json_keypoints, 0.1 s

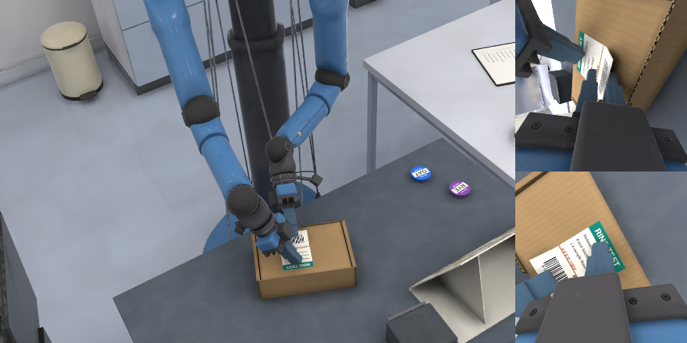R 607 105 98, 11 49 -86, 98 -22 0, 0. L 522 98 99, 81 11 -57, -57 -8 -82, 14. Base. Camera 1638 188 1412, -71 -10 -69, -4 99 -11
{"right": {"points": [593.1, 46.4, 201.4, 596.8, 107.4, 97.6, 616.3, 103.1, 97.7]}, "left": {"points": [424.8, 84.9, 167.5, 512.4, 96.8, 84.6, 531.9, 99.4, 112.6]}, "base": [0.0, 0.0, 0.000]}

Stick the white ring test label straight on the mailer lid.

{"right": {"points": [593.0, 46.3, 197.3, 596.4, 106.9, 93.4, 615.9, 102.6, 93.4]}, "left": {"points": [414.9, 83.8, 175.5, 502.3, 95.7, 92.3, 521.9, 98.3, 120.3]}, "base": [-0.1, -0.2, 0.000]}
